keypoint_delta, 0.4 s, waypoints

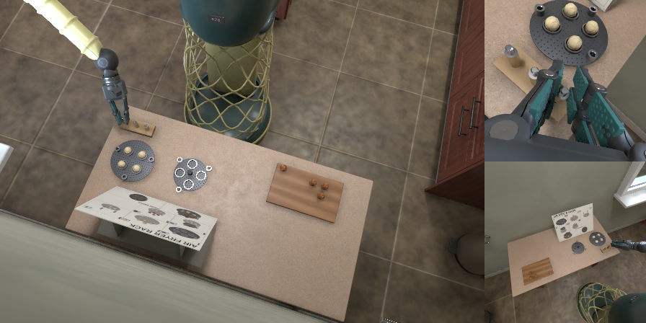R -430 1365 635, 15 70 -70, -98 0 -20, 16. Camera 1442, 3 95 32, 100 -3 0

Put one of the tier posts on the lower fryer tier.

R500485502493498496508498499
